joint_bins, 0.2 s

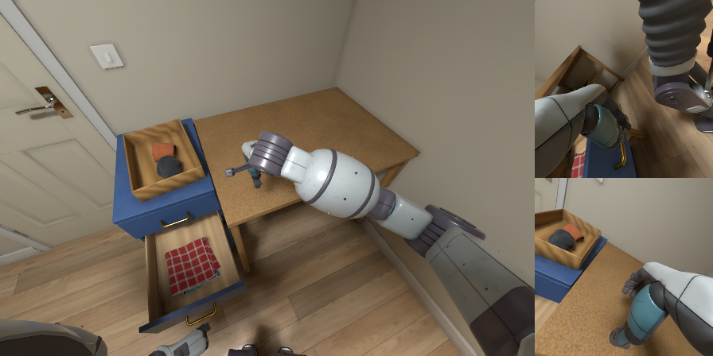R joints 62 26 -64 120 20 -87 54, 601 79 962, 9 3 -100, 94 32 10, 83, tips 21 7 153, 30 110 155, 5 110 155. L joints 44 65 -123 118 -59 -48 80, 140 247 596, 26 13 -96, -52 85 -2, 0, tips 21 -50 153, 31 -65 155, 6 -64 154. Torso joints 525. Base. Head 3 52. Camera 157 4 1493, 62 4 -78, 6 -100 0

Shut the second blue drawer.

128 128 129 127 129 128 128 211 127 124 128 128 131 128 128 131 128 127 128 128 127 125 128 128 0 128 128 128 128 129 128 128 128 128 128 128 128 128 128 128
